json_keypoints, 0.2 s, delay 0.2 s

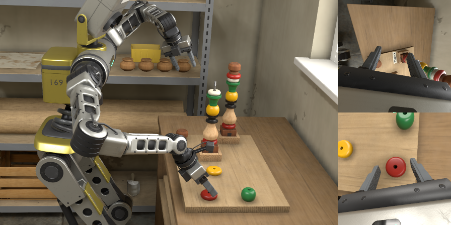R 461 -314 68, 56 22 -80, 36 -93 0, 71. L 382 254 299, 41 23 -88, 91 -22 36, 60. Base. Camera 311 -1813 921, 1 93 -37, 100 1 5
{"right": {"points": [393.2, -340.6, 163.4, 444.5, -272.0, 67.9, 477.1, -356.7, 67.7]}, "left": {"points": [333.3, 226.2, 404.6, 418.6, 244.8, 313.0, 345.7, 262.9, 284.1]}, "base": [0.0, 0.0, 0.000]}

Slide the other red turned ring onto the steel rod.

{"right": {"points": [393.4, -340.5, 163.2, 444.7, -272.0, 67.6, 477.2, -356.6, 67.4]}, "left": {"points": [326.7, 235.2, 403.7, 412.7, 255.8, 313.2, 339.9, 272.9, 283.7]}, "base": [0.0, 0.0, -0.001]}
